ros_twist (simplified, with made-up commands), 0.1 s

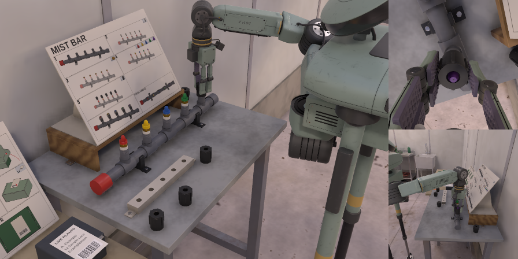R 664 -138 122, 0 0 -100, 92 -39 0, 35. Base. Camera -69 1019 798, 47 -71 -53, -83 -55 0

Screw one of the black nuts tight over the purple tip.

twist: {linear: {x: 0.000, y: 0.000, z: -0.004}, angular: {x: -0.02, y: -0.01, z: -0.37}}
gripper: {position: 0.029}
cmd_vel: {linear: {x: 0.000, y: 0.000}, angular: {z: 0.00}}
